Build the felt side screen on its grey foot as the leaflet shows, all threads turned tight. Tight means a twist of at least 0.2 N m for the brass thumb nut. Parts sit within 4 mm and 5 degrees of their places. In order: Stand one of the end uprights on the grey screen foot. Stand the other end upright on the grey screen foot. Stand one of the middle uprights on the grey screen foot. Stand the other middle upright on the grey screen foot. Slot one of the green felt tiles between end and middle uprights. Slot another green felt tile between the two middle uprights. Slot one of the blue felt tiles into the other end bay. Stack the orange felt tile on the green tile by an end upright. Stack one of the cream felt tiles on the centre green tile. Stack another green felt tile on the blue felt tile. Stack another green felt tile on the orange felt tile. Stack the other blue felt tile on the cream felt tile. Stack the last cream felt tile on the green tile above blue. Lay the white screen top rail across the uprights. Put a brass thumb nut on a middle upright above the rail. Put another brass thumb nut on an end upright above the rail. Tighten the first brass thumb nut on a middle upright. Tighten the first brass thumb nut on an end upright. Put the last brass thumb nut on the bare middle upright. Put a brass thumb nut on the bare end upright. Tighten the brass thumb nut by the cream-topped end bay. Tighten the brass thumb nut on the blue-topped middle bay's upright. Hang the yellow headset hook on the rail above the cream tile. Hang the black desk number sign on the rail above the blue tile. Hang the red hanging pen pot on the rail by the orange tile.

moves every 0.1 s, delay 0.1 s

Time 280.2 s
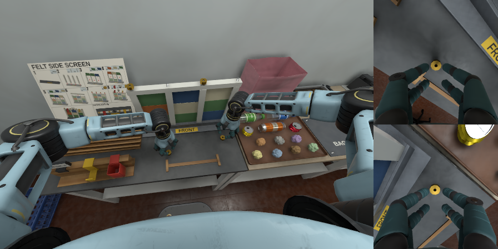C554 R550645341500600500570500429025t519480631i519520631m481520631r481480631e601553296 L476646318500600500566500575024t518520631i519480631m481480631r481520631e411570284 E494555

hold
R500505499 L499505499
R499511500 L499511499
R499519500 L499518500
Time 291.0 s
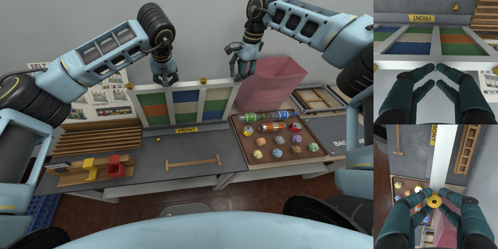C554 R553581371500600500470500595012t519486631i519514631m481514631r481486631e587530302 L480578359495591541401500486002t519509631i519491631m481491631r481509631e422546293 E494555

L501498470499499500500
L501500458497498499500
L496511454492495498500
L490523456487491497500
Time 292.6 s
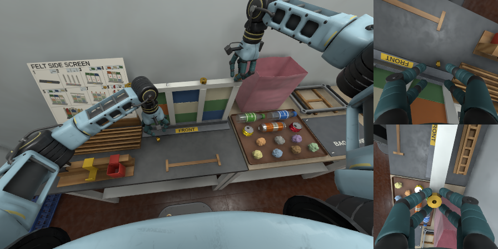C554 R553581371500600500470500595012t519486631i519514631m481514631r481486631e587530302 L465629331500600499411499455034t519525631i519475631m481475631r481525631e410580279 E494555

L492544501
L494531500
L497518500
hold
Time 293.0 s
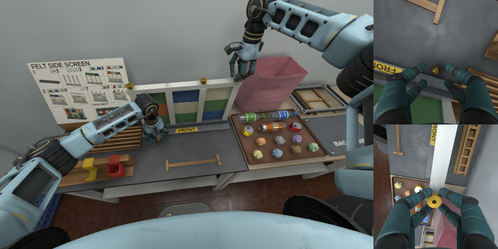C554 R553581371500600500470500595012t519486631i519514631m481514631r481486631e587530302 L463643331500600499410499455034t519525631i519475631m481475631r481525631e410583276 E494555

L499503499
hold
hold
hold
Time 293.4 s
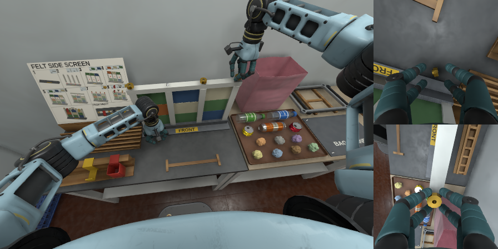C554 R553581371500600500470500595012t519486631i519514631m481514631r481486631e587530302 L463645331500600500410499455034t519525631i519475631m481475631r481525631e410584276 E494555

hold
hold
L501499500
hold
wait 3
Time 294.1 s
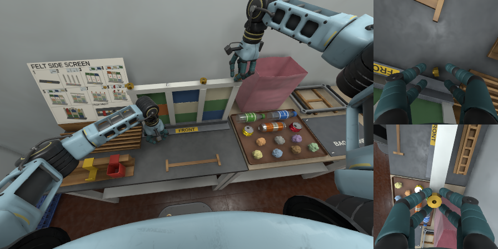C554 R553581371500600500470500595012t519486631i519514631m481514631r481486631e587530302 L463644332500600500410499455034t519525631i519475631m481475631r481525631e410584276 E494555

L499505499t500498500i500504499m500504499r500497500
L499511500t500495499i500509498m500509498r500492498
L499519501t500499500i500503499m500503499r500498500
L499524501t500495499i500507498m500507498r500493498
L499525500t500500501i500498501m500498501r500501501
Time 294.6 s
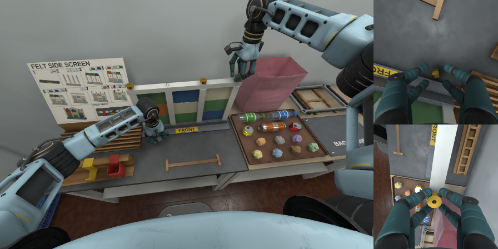C554 R553581371500600500470500595012t519486631i519514631m481514631r481486631e587530302 L463649332500600499410499455026t519522631i519480630m481480630r481521630e412585276 E494555

L499523500
L500518500r500503501
L500515499t500501500
hold
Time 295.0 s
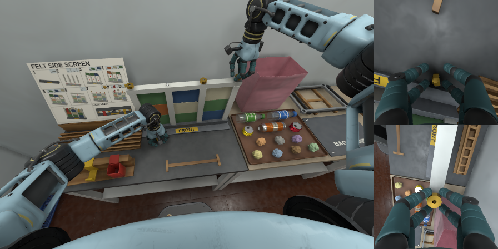C554 R553581371500600500470500595012t519486631i519514631m481514631r481486631e587530302 L463656333500600499410499455027t519522631i519479631m481479631r481521631e414587276 E494555

hold
hold
L499500499t500495500i500505500m500505500r500494500
Lr500490500
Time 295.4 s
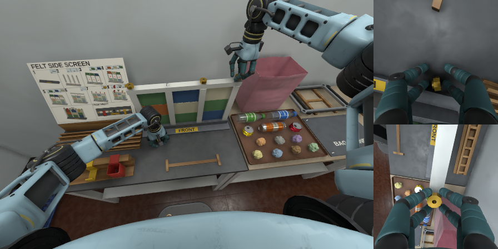C554 R553581371500600500470500595012t519486631i519514631m481514631r481486631e587530302 L463658332500600499410499455027t519522631i519478631m481478631r481522631e414588275 E494555

Lt500495500i500505500m500505500r500495500
Lt500495500i500505500m500505500r500495500
Lt500495500i500505500m500505500r500496500
Lt500498499i500503499m500503499r500496499
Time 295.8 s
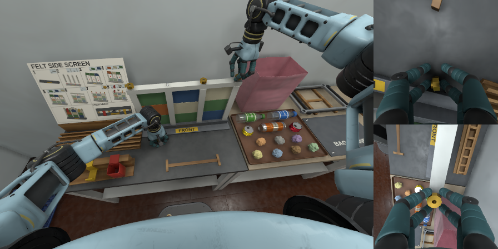C554 R553581371500600500470500595012t519486631i519514631m481514631r481486631e587530302 L463658332500600500410499455015t519516631i519484631m481484631r481515631e414588275 E494555

Lt500496498i500507497m500508497r500492497
Li500507497r500492497
Lt500496499i500507498m500509497r500491497
hold
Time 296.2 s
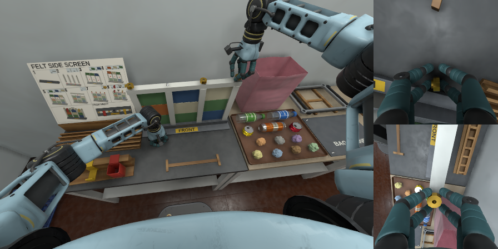C554 R553581371500600500470500595012t519486631i519514631m481514631r481486631e587530302 L463658332500600500410499455004t519511629i519491629m481486631r481513631e414588275 E494555

hold
hold
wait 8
L500495495
L500491491501502500500
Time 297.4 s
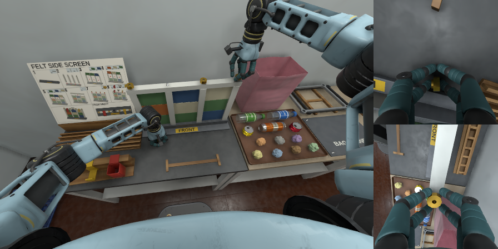C554 R553581371500600500470500595012t519486631i519514631m481514631r481486631e587530302 L463658332500600500410499455000t519510629i519494628m481486631r481513631e414588275 E494555

L499491485500507499500
L498494480500513499500
L496497476500518500500
L495498474500520500500
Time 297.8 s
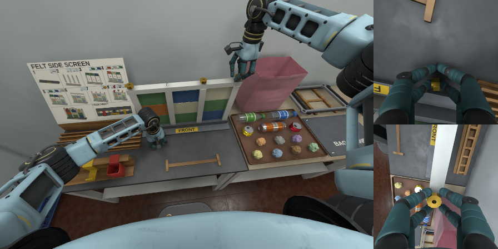C554 R553581371500600500470500595012t519486631i519514631m481514631r481486631e587530302 L462656327500600500406500466000t519510629i519494628m481486631r481513631e409587273 E494555

L496500476500519500500
L496501480500516500500
L497505486499510500500
L499507492499506500500
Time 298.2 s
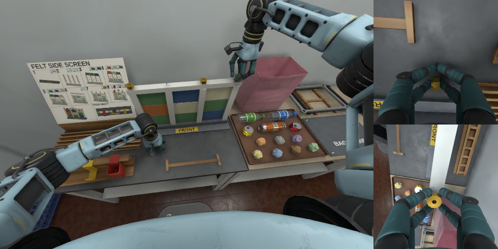C554 R553581371500600500470500595012t519486631i519514631m481514631r481486631e587530302 L461656320500600500401500485000t519510629i519494628m481486631r481513631e405587270 E494555

L499507496t500505501i500494501m500502499r500498499
L500504498t500514502i500484503m500492500r500509500
Lt500519501i500477502m500485500r500516500
Lt500516501m500484500r500517500
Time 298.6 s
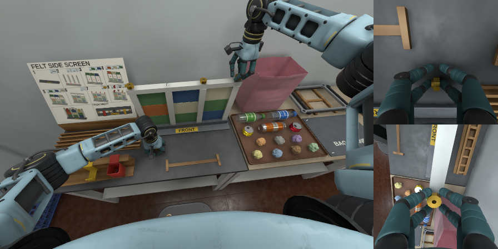C554 R553581371500600500470500595012t519486631i519514631m481514631r481486631e587530302 L461658319500600500401500487022t519521631i519482631m481481631r481519631e405587269 E494555

Lr500512500
Li500494500m500494500
Lm500498500r500502500
L500499499
L503496499
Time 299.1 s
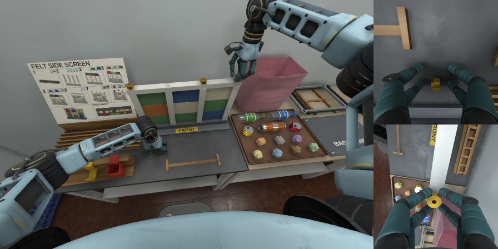C554 R553581371500600500470500595012t519486631i519514631m481514631r481486631e587530302 L461658319500600500401500487043t519530631i519470631m481470631r481530631e405587269 E494555

L507493500
L510492500
L511494501
L511496500
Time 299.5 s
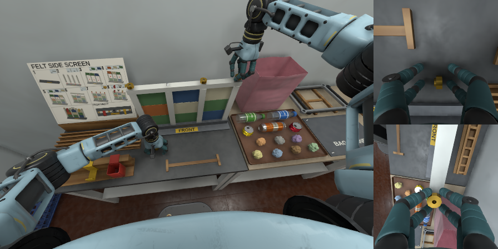C554 R553581371500600500470500595012t519486631i519514631m481514631r481486631e587530302 L463656319500600500401500487043t519530631i519470631m481470631r481530631e406587271 E494555

L511497500
L510495500
L508491501t500495500i500506500m500506500r500494500
L502483504i500510500m500510500r500490500
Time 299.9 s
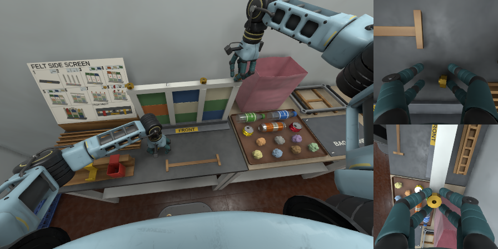C554 R553581371500600500470500595012t519486631i519514631m481514631r481486631e587530302 L467655320500600500401500487043t519530631i519470631m481470631r481530631e409587272 E494555

L497476508t500495500i500505500m500505500r500495500
L493476511t500495500i500505500m500505500r500495500
L493481511t500497500i500501500m500501500r500499500
L494489508t500496499i500506499m500506499r500494499
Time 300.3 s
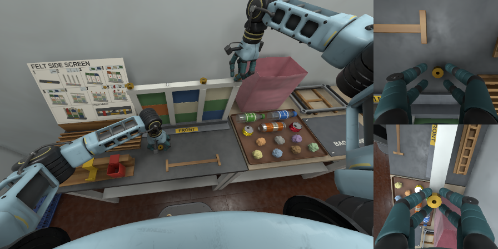C554 R553581371500600500470500595012t519486631i519514631m481514631r481486631e587530302 L466648323500600500401500487030t519523631i519477631m481477631r481523631e408585274 E494555

L497495504t500497500i500502500m500502500r500498500
L499499501t500497499i500504499m500505499r500495499
Lt500501500i500499500m500499500r500501500
Lt500500501i500500501m500499500r500500501
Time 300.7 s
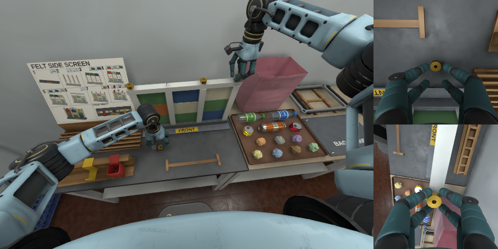C554 R553581371500600500470500595012t519486631i519514631m481514631r481486631e587530302 L465646325500600500401500487024t519521631i519480630m481480631r481520631e408584274 E494555

L499500499t500500501i500499501m500499501r500501501
hold
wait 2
L500505498
L500510498
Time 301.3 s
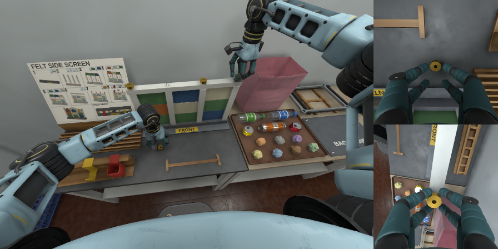C554 R553581371500600500470500595012t519486631i519514631m481514631r481486631e587530302 L465647325500600500401500487024t519520631i519480631m481480631r481520631e408584274 E494555

L500516498
L500520499
L499522499
L500521499501500500500
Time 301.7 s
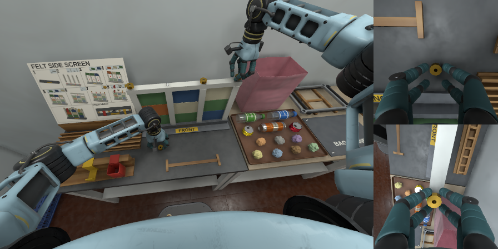C554 R553581371500600500470500595012t519486631i519514631m481514631r481486631e587530302 L465653324500600499401500487024t519520631i519480631m481480631r481520631e409586273 E494555

L500518498
L500514498
L499508499
hold
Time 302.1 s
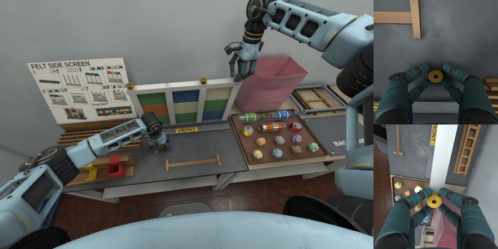C554 R553581371500600500470500595012t519486631i519514631m481514631r481486631e587530302 L465658324500600500401500487024t519520631i519480631m481480631r481520631e410588273 E494555

hold
Lt500494500i500505500m500506500r500494500
hold
Lt500494500i500505500m500506500r500494500
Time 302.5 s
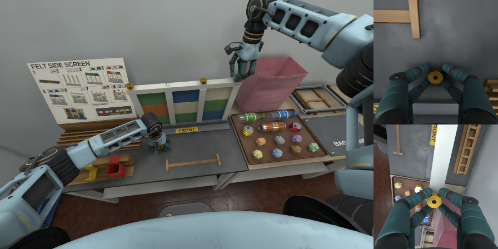C554 R553581371500600500470500595012t519486631i519514631m481514631r481486631e587530302 L465659324500600500401500487017t519516632i519482631m481483631r481517632e410588273 E494555

Lt500494500i500505500m500506500r500494500
Li500505500m500505500r500494500
Li500505500
Lt500496498i500505498m500505498r500495498
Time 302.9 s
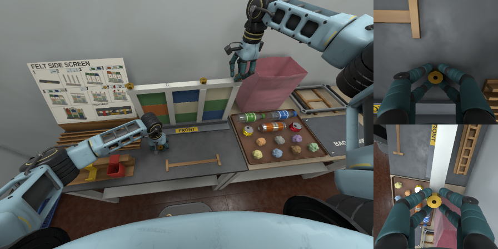C554 R553581371500600500470500595012t519486631i519514631m481514631r481486631e587530302 L465659324500600500401500487006t519511632i519488631m481489632r481511632e410588273 E494555

Lt500499500i500503500m500502500r500499500
hold
Lr500499499
Li500502500m500502499
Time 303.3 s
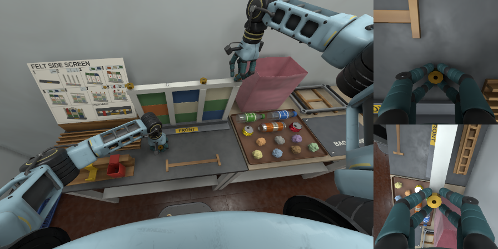C554 R553581371500600500470500595012t519486631i519514631m481514631r481486631e587530302 L465659324500600500401500487004t519510632i519489631m481489632r481511632e410588273 E494555

Lt500499499r500498499
hold
Lm500502499
Li500502499
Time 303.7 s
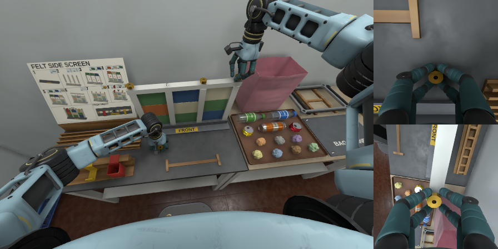C554 R553581371500600500470500595012t519486631i519514631m481514631r481486631e587530302 L465659324500600500401500487004t519510631i519490632m481490631r481511631e410588273 E494555

Lt500497499i500506498m500505498r500495498
Lt500496498i500507497m500506497r500494497
Lm500506498
hold
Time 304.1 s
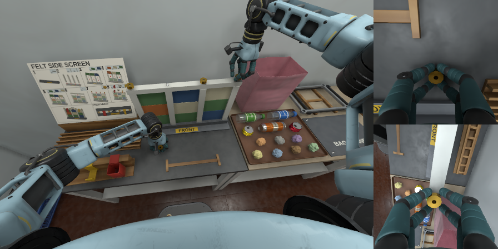C554 R553581371500600500470500595012t519486631i519514631m481514631r481486631e587530302 L465659324500600500401500487001t519509630i519492631m481491631r481509630e410588273 E494555

Lr500495498
hold
hold
hold
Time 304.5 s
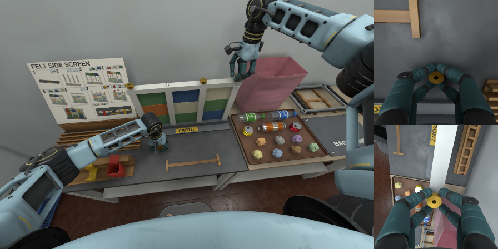C554 R553581371500600500470500595012t519486631i519514631m481514631r481486631e587530302 L465659324500600500401500487000t519508630i519493630m481492631r481509630e410588273 E494555

L500493499
L500485499
L500471499
L501458499e493484508
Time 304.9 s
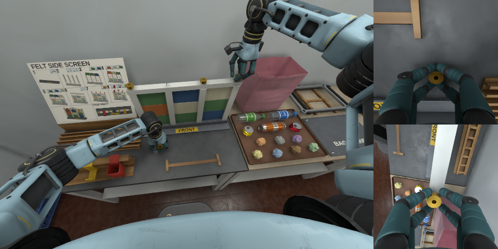C554 R553581371500600500470500595012t519486631i519514631m481514631r481486631e587530302 L465655324500600500401500487000t519508630i519493630m481493630r481508630e409587273 E494555

L505446499501500500500
L509439499502499500500
L512435500503499501500
L515434501504499501500
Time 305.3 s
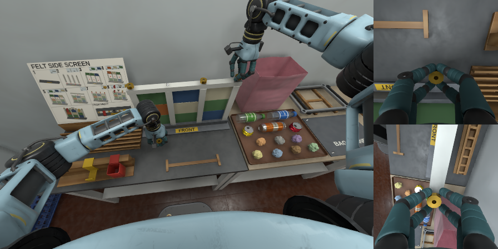C554 R553581371500600500470500595012t519486631i519514631m481514631r481486631e587530302 L468636325500600503401500486000t519508630i519493630m481493630r481508630e407581276 E494555

L516434503505499501500
L516434506507498501500
L515434508509498501500
L514435509511498501500
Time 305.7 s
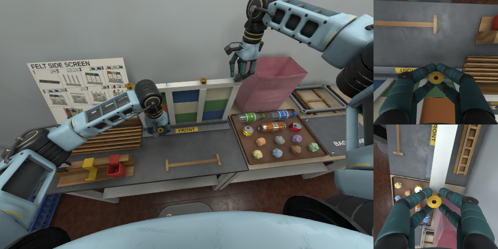C554 R553581371500600500470500595012t519486631i519514631m481514631r481486631e587530302 L473614327499599510401500484000t519508630i519493630m481493630r481508630e410574282 E494555

L514435510512499501500
L514435511512499501500
L514435512512499501500
L513437515512498501500e512459515
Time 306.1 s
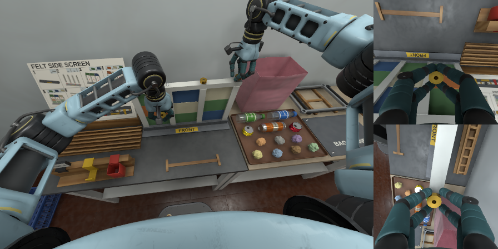C554 R553581371500600500470500595012t519486631i519514631m481514631r481486631e587530302 L477592331497597523401501483000t519508630i519493630m481493630r481508630e414565287 E494555

L511444524512498501500e515458514
L509453535512498501500e515463511
L505468546510499501500
L502481551508499500500
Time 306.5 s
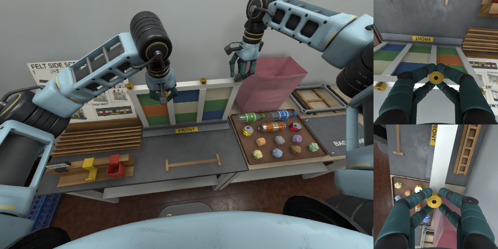C554 R553581371500600500470500595012t519486631i519514631m481514631r481486631e587530302 L481576342495593535402502481000t519508630i519493630m481493630r481508630e419552292 E494555

L499494547506500500500
L497502538
L497507527
L497508518502500500500
